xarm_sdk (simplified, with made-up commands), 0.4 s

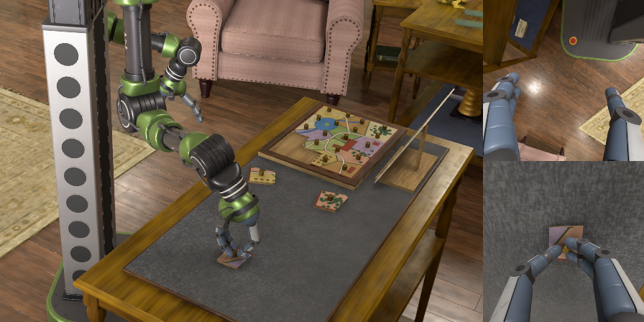R 347 -538 827, 0 0 -100, -92 38 0, 4, tips 0 -11 146, 12 10 147, -12 10 147. L 128 220 739, 16 0 -99, -99 0 -16, 126, tips 0 75 145, 12 -74 147, -12 -74 147. Base. Camera 345 -1796 1826, 0 85 -52, 100 4 6
right.set_servo_cartesian([346.5, -538.4, 827.1, -180.0, 0.3, -112.5])
right.set_gripper_position(26)
right.move_thumb(0.0, -11.0, 145.7)
right.move_index(11.5, 10.1, 146.8)
right.move_middle(-11.5, 9.7, 146.9)
left.set_servo_cartesian([127.7, 220.2, 738.8, -170.7, 0.0, -90.1])
left.set_gripper_position(850)
left.move_thumb(0.0, 75.2, 145.4)
left.move_index(11.5, -74.1, 146.5)
left.move_middle(-11.5, -74.1, 146.5)
base.move(0.0, 0.0, 0.0)

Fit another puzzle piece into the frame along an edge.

right.set_servo_cartesian([346.4, -537.8, 841.6, -180.0, 0.3, -112.4])
right.set_gripper_position(0)
right.move_thumb(0.0, -7.0, 144.9)
right.move_index(11.5, 6.7, 145.9)
right.move_middle(-11.5, 6.3, 146.0)
left.set_servo_cartesian([127.7, 220.1, 738.8, -170.8, -0.1, -90.1])
base.move(0.0, 0.1, 0.0)
